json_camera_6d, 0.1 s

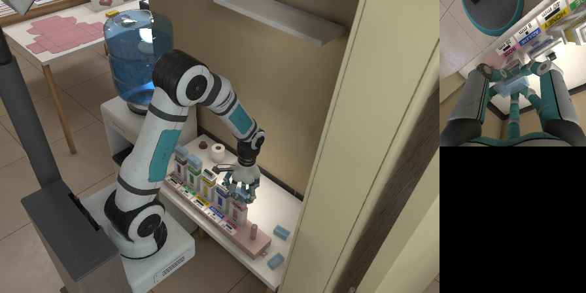R 74 164 1306, -8 78 62, 69 -40 60, 23, tips 0 -22 145, 31 -8 144, 5 17 144, -7 17 144, -34 -7 144. Base. Camera 1185, 3 -74 -68
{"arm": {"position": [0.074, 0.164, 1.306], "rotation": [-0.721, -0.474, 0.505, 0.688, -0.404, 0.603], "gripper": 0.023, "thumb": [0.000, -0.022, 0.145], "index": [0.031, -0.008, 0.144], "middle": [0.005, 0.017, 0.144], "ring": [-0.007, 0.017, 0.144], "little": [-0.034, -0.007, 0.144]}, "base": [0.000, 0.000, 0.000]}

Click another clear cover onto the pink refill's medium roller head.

{"arm": {"position": [0.072, 0.176, 1.314], "rotation": [-0.721, -0.475, 0.504, 0.689, -0.413, 0.596], "gripper": 0.008, "thumb": [0.000, 0.002, 0.131], "index": [-0.002, 0.000, 0.127], "middle": [-0.008, -0.010, 0.123], "ring": [0.006, -0.009, 0.123], "little": [0.000, -0.001, 0.128]}, "base": [0.000, 0.000, 0.000]}
